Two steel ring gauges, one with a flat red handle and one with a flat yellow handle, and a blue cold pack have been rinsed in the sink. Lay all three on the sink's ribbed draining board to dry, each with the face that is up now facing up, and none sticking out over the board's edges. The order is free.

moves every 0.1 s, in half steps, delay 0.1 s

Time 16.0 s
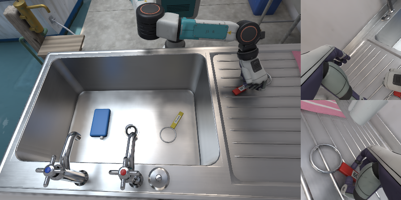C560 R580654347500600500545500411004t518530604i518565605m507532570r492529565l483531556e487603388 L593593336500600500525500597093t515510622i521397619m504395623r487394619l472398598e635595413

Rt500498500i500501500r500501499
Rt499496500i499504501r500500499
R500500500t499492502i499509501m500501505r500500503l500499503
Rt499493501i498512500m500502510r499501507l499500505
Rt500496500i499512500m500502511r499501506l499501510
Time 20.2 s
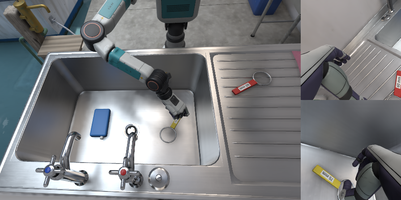C560 R510697341493599490583501444020t517521605i517575606m507537587r491531579l482532570e427625400 L593593336500600500525500597093t515510622i521397619m504395623r487394619l472398598e635595413

hold
Re502486496
Re508468490
Re514454486
Re516450486
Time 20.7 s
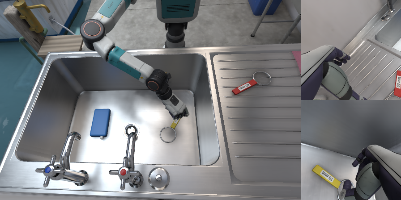C560 R510697340493599490582500443020t517521605i517575606m507537587r491531579l482532570e428621399 L593593336500600500525500597093t515510622i521397619m504395623r487394619l472398598e635595413

Re520450485
Re522450487
Re520460489
hold
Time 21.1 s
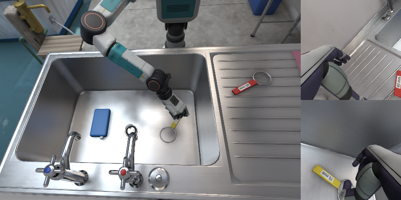C560 R510697340493599490582500443020t517521605i517575606m507537587r491531579l482532570e432610396 L593592336500600500525500597093t515510622i521397619m504395623r487394619l472398598e635595413

hold
hold
hold
hold
